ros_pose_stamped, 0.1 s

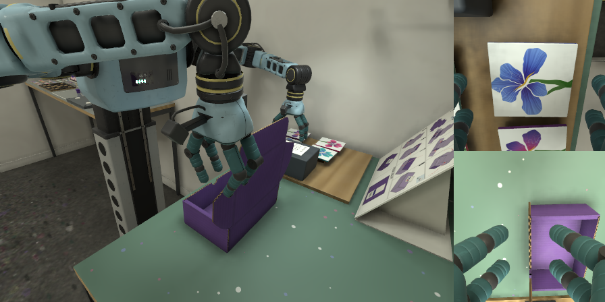R 540 -178 213, -2 10 -99, -100 1 3, 35, tips 19 -26 131, 19 25 131, -19 27 132, -19 -27 132. L 411 392 79, -1 0 -100, -100 1 1, 109, tips 19 63 131, 19 -63 131, -19 -63 131, -19 63 131. Base. Camera 733 -418 416, -55 70 -45, 78 62 3
right_pose: {position: {x: 0.5404, y: -0.1783, z: 0.2135}, orientation: {x: -0.701, y: 0.711, z: 0.045, w: 0.027}}
right_gripper: {position: 0.0350}
right_thumb: {thumb_x: 0.0185, thumb_y: -0.0259, thumb_z: 0.1314}
right_index: {index_x: 0.0186, index_y: 0.0254, index_z: 0.1314}
right_middle: {middle_x: -0.0186, middle_y: 0.0270, middle_z: 0.1315}
right_ring: {ring_x: -0.0186, ring_y: -0.0272, ring_z: 0.1316}
left_pose: {position: {x: 0.4108, y: 0.3917, z: 0.0788}, orientation: {x: 0.702, y: -0.712, z: -0.001, w: 0.003}}
left_gripper: {position: 0.1090}
left_thumb: {thumb_x: 0.0185, thumb_y: 0.0626, thumb_z: 0.1309}
left_index: {index_x: 0.0186, index_y: -0.0626, index_z: 0.1311}
left_middle: {middle_x: -0.0186, middle_y: -0.0626, middle_z: 0.1311}
left_ring: {ring_x: -0.0186, ring_y: 0.0630, ring_z: 0.1313}
base: {forward: 0.0000, left: 0.0000, turn_left: 0.000}

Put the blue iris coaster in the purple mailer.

right_pose: {position: {x: 0.5404, y: -0.1782, z: 0.2135}, orientation: {x: -0.702, y: 0.710, z: 0.045, w: 0.027}}
right_gripper: {position: 0.0286}
right_thumb: {thumb_x: 0.0185, thumb_y: -0.0236, thumb_z: 0.1314}
right_index: {index_x: 0.0186, index_y: 0.0221, index_z: 0.1309}
right_middle: {middle_x: -0.0186, middle_y: 0.0228, middle_z: 0.1310}
right_ring: {ring_x: -0.0186, ring_y: -0.0230, ring_z: 0.1311}
left_pose: {position: {x: 0.4098, y: 0.3913, z: 0.0479}, orientation: {x: 0.701, y: -0.713, z: -0.001, w: 0.002}}
left_gripper: {position: 0.1086}
left_index: {index_x: 0.0186, index_y: -0.0623, index_z: 0.1308}
left_middle: {middle_x: -0.0186, middle_y: -0.0623, middle_z: 0.1308}
left_ring: {ring_x: -0.0186, ring_y: 0.0623, ring_z: 0.1306}
base: {forward: 0.0001, left: 0.0000, turn_left: 0.000}
